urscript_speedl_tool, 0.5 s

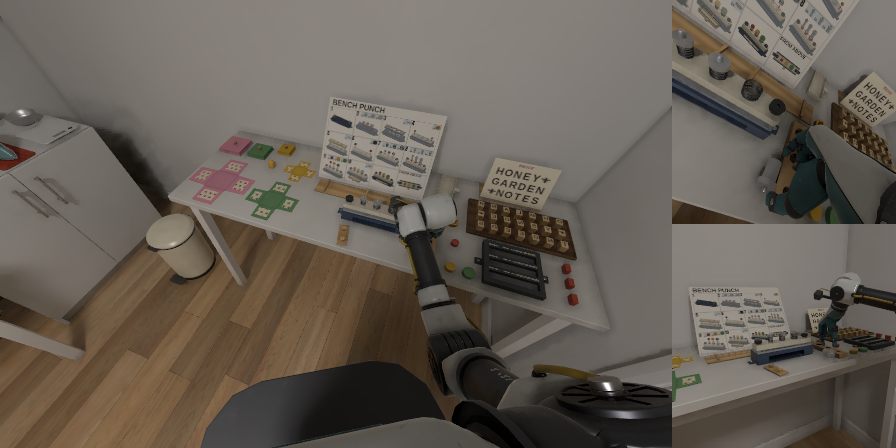R 255 664 479, -8 98 -16, 46 18 87, 37, tips 15 11 124, 15 82 126, 6 44 74, -10 40 67, -21 39 60. Base. Camera 1517, 0 77 64, 100 0 0

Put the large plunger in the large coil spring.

speedl(in_tool([0.001, 0.006, 0.037, 0.00, 0.00, 0.00]), a=5)
rq_move(176)
set_thumb([0.000, 0.010, 0.000])
set_index([0.000, -0.007, 0.000])
set_middle([0.000, 0.000, 0.000])
set_ring([0.000, 0.000, 0.000])
set_little([0.000, 0.000, 0.000])
set_base([0.000, 0.000, 0.000])
